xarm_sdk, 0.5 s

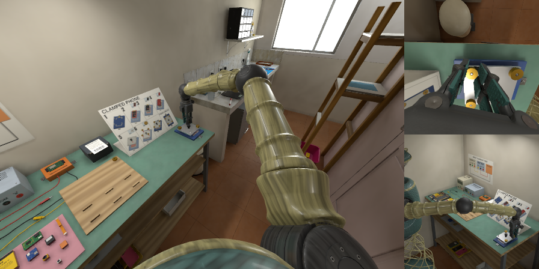R 941 -410 58, 0 0 -100, -99 -15 0, 22. Base. Camera 124 -45 635, 67 -40 -62, -51 -86 0
arm.set_servo_cartesian([941.4, -409.9, 57.7, 179.8, 0.1, -81.2])
arm.set_gripper_position(170)
base.move(0.0, 0.0, 0.0)

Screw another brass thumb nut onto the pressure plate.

arm.set_servo_cartesian([940.9, -410.0, 57.0, 179.9, -0.5, -141.9])
arm.set_gripper_position(101)
base.move(0.1, 0.0, 0.0)
